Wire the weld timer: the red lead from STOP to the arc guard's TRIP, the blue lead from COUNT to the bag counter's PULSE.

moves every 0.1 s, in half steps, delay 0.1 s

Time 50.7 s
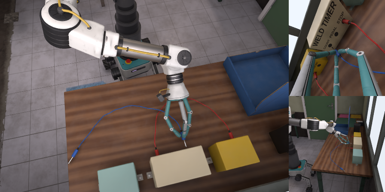C564 R535681297518561423486580559009t500491699i512504699m490504699e442596352

hold
R503496495t500506498i487495495m513495495
R505494489t500507497i485494494m515494494
R508494484502502501500t500507497i484494494
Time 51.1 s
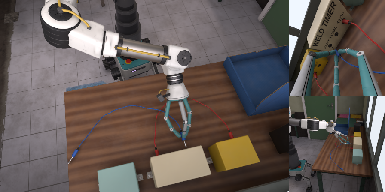C564 R535680297518561423486580559008t500492699i511504699m490504699e442596352

R507494481t500506498m515494494
R507496481
R504498482500500500500
R506498483
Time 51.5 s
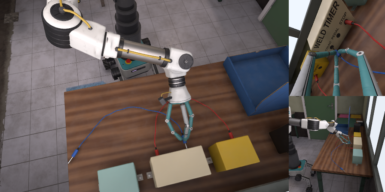C564 R536680293517561423486579560007t500492698i511504699m490504699e443596352

R505496480i484494494
R506496479
R505496480e508498502
R504496484m516494494
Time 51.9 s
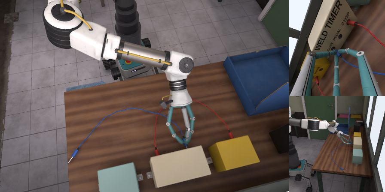C564 R537680290518561423486579560007t500493698i511504699m490504699e443597352

Rt500504499i485494494
hold
R502498496m515494495
Ri484494494
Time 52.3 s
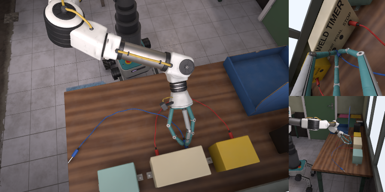C564 R537680289518561423486579560007t500493698i511505699m491504699e444596353

Rm515493494
Rm516493494
Rt500503499i488495496m512495496
R500500500t500501500i496498499m504498499
R498502504498500499500t500499500i501500500m499500500
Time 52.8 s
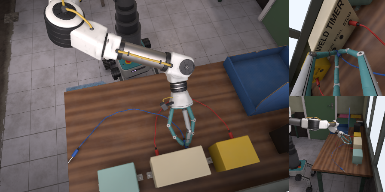C564 R538680289518561423486579560007t500493698i511505699m490505699e444596353

R496506507494500499500t500498500i501500500m499500500
R496510509490500497500t500498500i501501500m499501500
Rt500498500i502502500m499501500
R499506506494500499500t500497500i503503500m497503500
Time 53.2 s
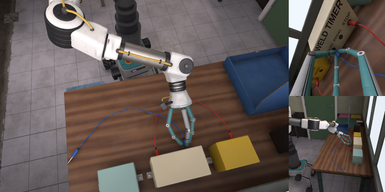C564 R537681289518559421487581557012t500490698i513506699m488505699e444597353

Ri502501500
Rt500497501i497500500m503499500
hold
Rt500498501i496499500m504498500
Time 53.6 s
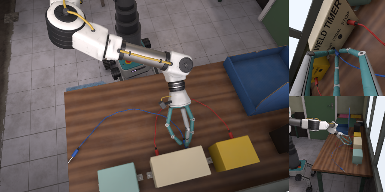C564 R537681290518557420487582556016t500486699i513507699m488507699e444598353

Ri497498500m504498500
Ri497498500m500501500
Ri501500500m501500500
Rt500510496i488493495m513493494
Rt500518493i478488490m524486489
R500496500t500518493i477487489m525486488
R500494500
R500492496i477488489
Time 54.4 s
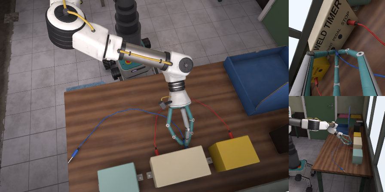C564 R537681290518557420487582556009t500488698i510505699m491505699e444598353

R503492490t500515495
R504492484i477487489
R504494478t500517494i474484487m527484486
R504494473t500519493i470482485m530481484
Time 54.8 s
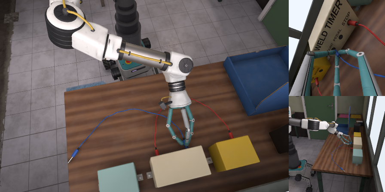C564 R537681289519558420487582556009t500490697i509507699m491506699e444597353

R504494469t500520492i467479482m533478481
R505494467
R504496469t500518493
Ri468479482m532478482
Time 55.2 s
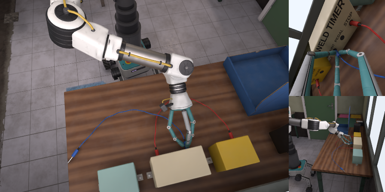C564 R538681287519558421487582556008t500492696i509508699m492507699e445598353

hold
Rt500520492i469479483m532479482
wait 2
R497498496
R495500506
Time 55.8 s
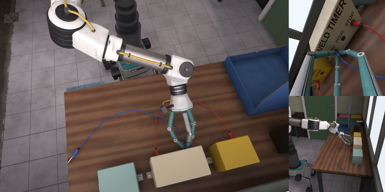C564 R538681286519558421487582556008t500493696i509509699m492508699e445598353

R496502509
R495500511
Rt500522491i469481483m533481482
hold
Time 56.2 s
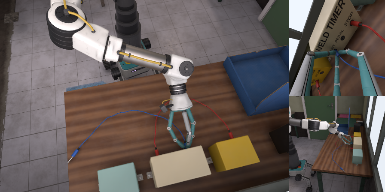C564 R538681287519557420487582556008t500491697i509506699m491506699e444598353

Ri469484484
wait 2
R497498505t500512496i484491493m517491493
R498498504t500499500i500499500m500500501
Ri501500500m499500500
R499496502t500499500i501501500m499501500
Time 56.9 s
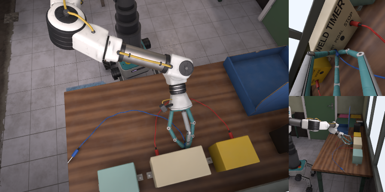C564 R538681287519557420487582556010t500489697i510507699m490506700e444598353

R499488502t500499500i502501500m499501499
R500480504t500501499i500500499m502500499
R496466516t500496500i505502500m496503499e492478498
R494454530t500494501i505503500m495503499e486470497
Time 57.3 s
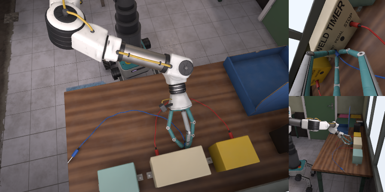C564 R537680287518557420487582556015t500488697i512507699m487508700e444598353

R484454546t500494502i505502501m495502499e478468496
R477462551t500496501m498501500
R480476539t500498501
R488484523
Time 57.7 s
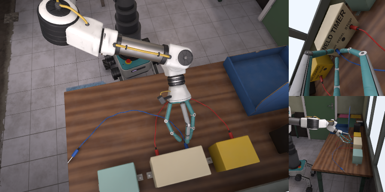C564 R535674292519557420487582556027t500481699i517510699m482511699e441593352

hold
Rt500499500
hold
hold
R473496505500506500500
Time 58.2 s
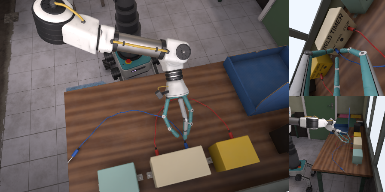C564 R534672295518557420487582556028t500480699i517510699m482511699e439592352

R443494507502514501500i501501500
R404492508503524499500
R382490508503528499500e434490498
R366490505503532499500e424488500
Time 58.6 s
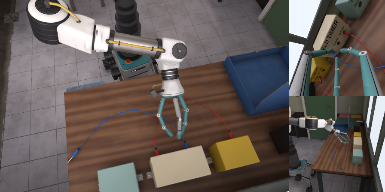C564 R526672295514558420491582557028t500479699i518510700m482511699e435591352

R360492502503532499500e416486503
R358492499504532500500e414490507
R359494497504532500500e415492509
R358494494504530502500
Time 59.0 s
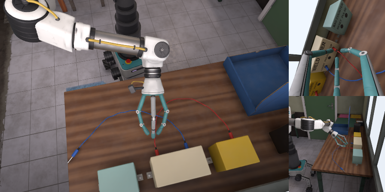C564 R503671295501559419501581559029t500479699i518511700m482511699e422589352

R358496494504530502500
R359498492504530502500
R359500492503532499500e415498523
R360502491503532499500
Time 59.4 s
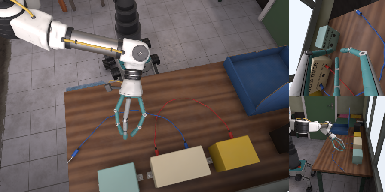C564 R480671294487561422511579560029t500479699i518511700m482511699e407588354

R359506488503532499500
R360512486504534500500
R363520483504534500500e436508526
R378526484504534502500
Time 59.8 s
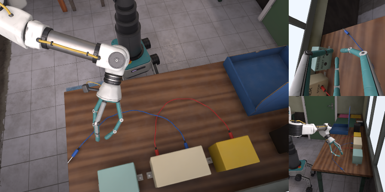C564 R456672292474563426522578559029t500479699i518511700m482511699e394589359

R398532485504532502500
R426534488502524501500
R451532491
R475524496
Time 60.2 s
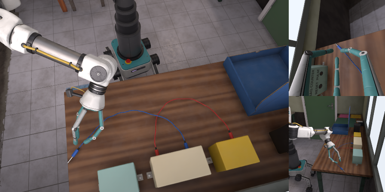C564 R437677290462564433532577556029t500479699i518511700m482511699e388590361

R489514499
R497506501500502500500
hold
hold
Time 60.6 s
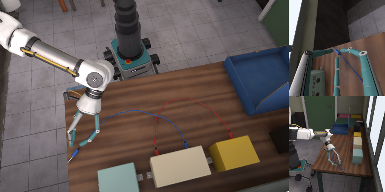C564 R434681289460564434533577555029t500479699i518511700m482511699e387592362

hold
hold
hold
R502496501
R504496502
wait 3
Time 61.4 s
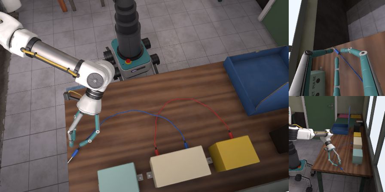C564 R434681289460564435534577555029t500479699i518511700m482511699e388592361

R497508483500498500500
R493520465
R490532457500496500500
R492538462
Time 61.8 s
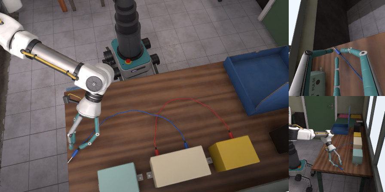C564 R434683286460564434533577555029t500479699i518511700m482511699e388593361

R494534477
R496526489t500502500i498498500m501499500
R499516497t500504500i496497500m503498500
R502508501t500504500i496498500
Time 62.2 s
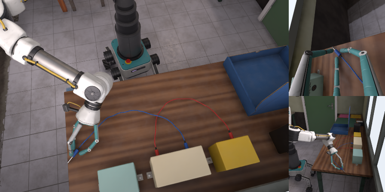C564 R433688281461564434533577555025t500481699i517508699m483509699e390596360

Rt500504500i495499500m503500501
R503504504t500504500i496500500m503500501
Rt500504500i496500500m503501501
R502502505t500504501i496500501m504500501
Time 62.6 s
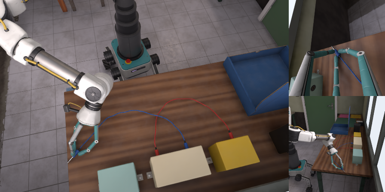C564 R433689281461564434533577555014t500486699i512504699m487505699e390596360

R500502504t500504501i500503501m500503501
R500502504t500505500
Rt500504498i494499498m506500498
Rt500505497i491497497m509498497
hold
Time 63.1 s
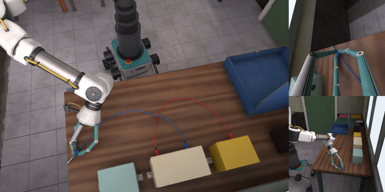C564 R433689281461564434533577555011t500490700i511504699m487504699e390596360

Rm508499498
Ri493499498
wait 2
R504486506e500490500
R508472506500496500500
R521460508500484500500
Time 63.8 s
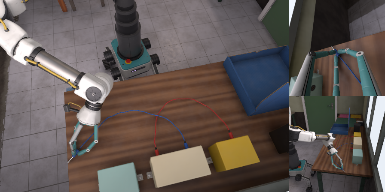C564 R433689282461564434533577555009t500491699i510504699m488505699e390596360

R530454511497470501500i492497498m508497498
R540460513497460501500t500502500
R548466515497456501500i491497497
R555472514497454501500m508497497
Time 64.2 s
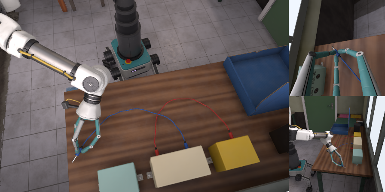C564 R439683282472564428523577559009t500491699i510504700m488505699e386593362

R558478513497454501500e472486515
R560484510496454500500i492498497
R563488509496454500500
R562492506498452499500
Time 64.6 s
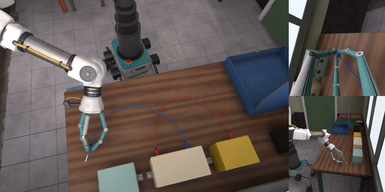C564 R449680284491562422508578562009t500491699i510504699m488504699e382590365

R559494503498454499500
R551496496498456499500
R543500495497462501500
R532500489497474501500m508498497e496498503
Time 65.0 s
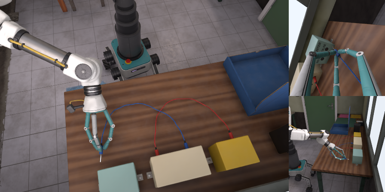C564 R459679283510561422492579561009t500491699i510504699m488504699e379590366

R526502488498484499500i491499497e506496496
R518500491
R510500494
R504498497500498500500t500501499i492498497
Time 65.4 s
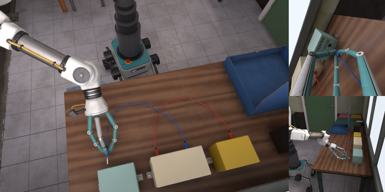C564 R464680281518561423487579559009t500492699i510505699m488505699e379589366

hold
hold
hold
R501496498500496500500t500503499i489496496m512497496
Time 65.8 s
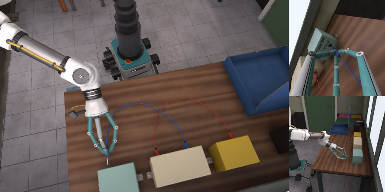C564 R464680281518561423486579559009t500491698i510505699m488505699e379589366

R500496496500490500500t500506498i485494494m516494494
R500496491500486500500t500507498i484494494m517494494
R501494489498484499500
R503494486i484494494
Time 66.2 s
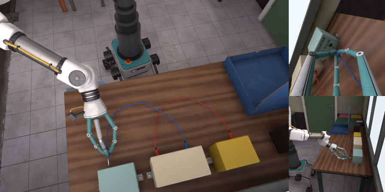C564 R464680280522561424483579559007t500493698i510504699m489504699e378589367

R504496484t500505499
R505496485500496500500i483494494
R506498483i483495494
R506496483m516495494
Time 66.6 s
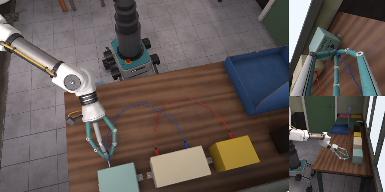C564 R465680277525561425481580558007t500493699i509504699m489504699e378589367

R505496480
R506496479i484495494
R507496481t500504498
R505496485i485494494
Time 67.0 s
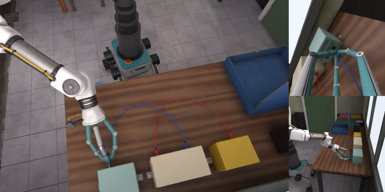C564 R465680274525561425481579558007t500494698i509505699m488505699e379589366

R504496487t500502499
Rm517495494
hold
hold
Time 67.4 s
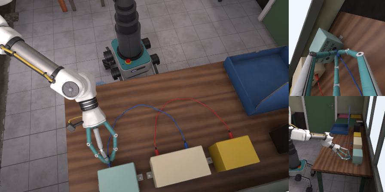C564 R466680273526561425481579558007t500494698i509506699m488505699e380589366

R502498501t500501500i489495496m513496496
R500502504497502501500i496498499m504499499e504500497
R502506510496512500500t500499500i501500500m499500500
R505508513492520498500t500499500i501501500m499501500
R505508513492518498500t500498500i501501500m499501500
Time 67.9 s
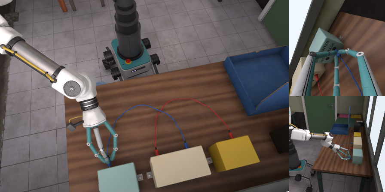C564 R466680273524560424482580557009t500493698i510506699m487506699e381589365

Rt500498500i501502500m498502500
Rt500498499i502503500m497502500
R503498504498502499500t500498501i498499500m503500500
R501498503t500498501i496497500
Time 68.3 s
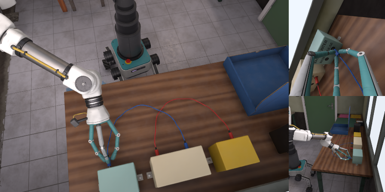C564 R466681274519557420487582556016t500488698i512508699m485507699e383591364

Rt500497501
Rt500498500i501500500m504498500
Rt500505499i493496498m506497498
Rt500517494i480489491m519490492
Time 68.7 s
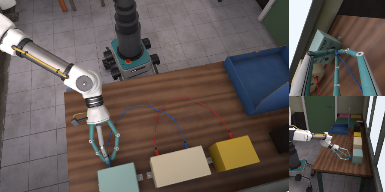C564 R466681274519557420487582556014t500485699i511506700m488506700e383592364

Rt500524490i470483484m528484485
Rt500518493i476486488m524487489
Rt500515495
R502494501i476487489m524488489
R502492496
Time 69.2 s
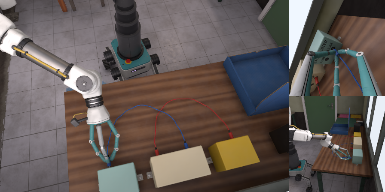C564 R466681274519557420487582556008t500490698i509505699m490505699e383592364

R503490490
R504492482
R507494477t500517493i472485486m527485486
R508494470t500519492i469482483m530483484
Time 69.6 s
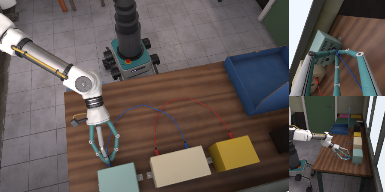C564 R466681273519557420487582556008t500492697i509507699m490507699e383591364

R507494468t500519492i466479481m534480482
R509494464t500520492i467478482m532479483
R508494466
hold
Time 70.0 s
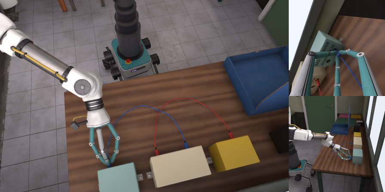C564 R466680270519558421487582556008t500495696i509509699m490509698e384591363

hold
hold
R506496479
R506496474
R507496472
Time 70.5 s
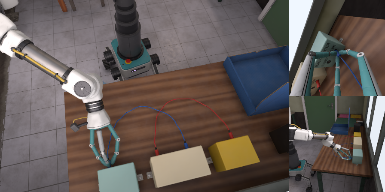C564 R467680270519558421487581557008t500495696i509509699m490509698e385591363

hold
hold
hold
R502500492e503498499
R498504508
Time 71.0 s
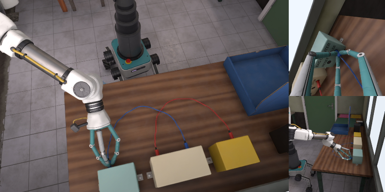C564 R467680269519558421487581557008t500496695i509510699m490510698e386591362

R498504513
R498502513
Rt500521491i468480483m531481484
hold
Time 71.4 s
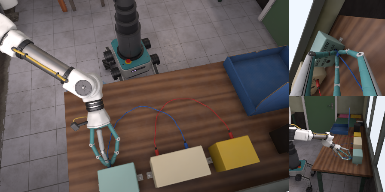C564 R466681270519557420487582556007t500493697i509506699m490507699e385591363

Rt500523490i468483483m531483484
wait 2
Rt500512495i483491493m516491493
R500498504t500499500i500499500m500499500
R501496503i501500500m499500500
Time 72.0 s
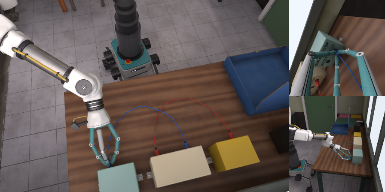C564 R466681271519557420487582556009t500491697i510506699m489506699e384591363

Rt500499500i501501500m499501500
R502488501i501501500m499502500
R501478503t500501500i500500499m501500500
R499464511t500495500i506503500m496503500
R496452521t500486501i511506500m490505500
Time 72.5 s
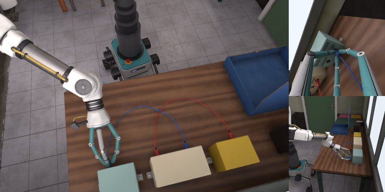C564 R466680271519557420487582556013t500490697i512507699m487508699e384591363

R492438538t500481502i514508500m486508500e465474521
R489426555m490505500e457472528
R485422571t500493501i505503500e449470535
R484422577
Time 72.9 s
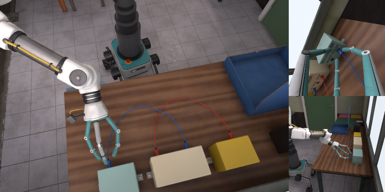C564 R465671275519557420487582556046t500471699i525515699m474515699e379587366

R484434572m499500500
R488446561
R493464541
hold
